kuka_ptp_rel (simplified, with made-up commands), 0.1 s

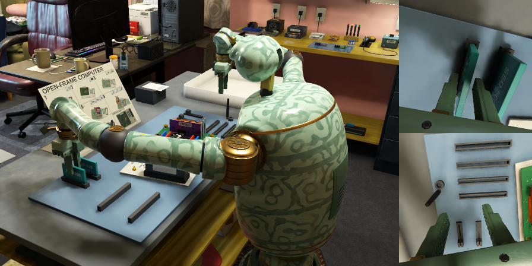R joints 136 75 -102 106 -127 135 -28, 442 -414 1004, -1 -1 -100, -17 99 -1, 49. L joints 108 25 -95 50 -120 110 -10, 666 249 889, -1 -1 -100, 0 -100 1, 22. Torso joints 196. Base. Camera -240 1085 1595, 42 -80 -44, -88 -47 2

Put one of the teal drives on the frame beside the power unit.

L: PTP_REL {A1 -0.06, A2 0.05, A3 0.07, A4 0.17, A5 -0.07, A6 -0.18, A7 0.22}
L: GRIP(0.4)
